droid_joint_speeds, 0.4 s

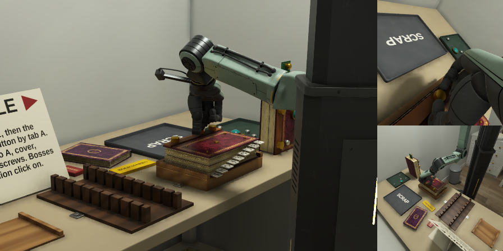R joints -55 -2 107 -35 -90 66, 414 280 90, 0 0 -100, 96 -27 0, 11, tips 22 34 128, 23 78 130, 8 52 88, -13 48 78. Torso joints 764. Base. Camera -1185 340 535, 97 -2 -26, -1 -100 1

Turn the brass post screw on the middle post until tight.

[0.27, -0.20, 0.21, 0.49, 0.61, -1.14, 0.90, 0.000, 0.000, 0.000, 0.000, 0.000, 0.000, 0.000, 0.000, 0.000, 0.000, 0.000, 0.004, 0.000, 0.000, 0.000, 0.000]
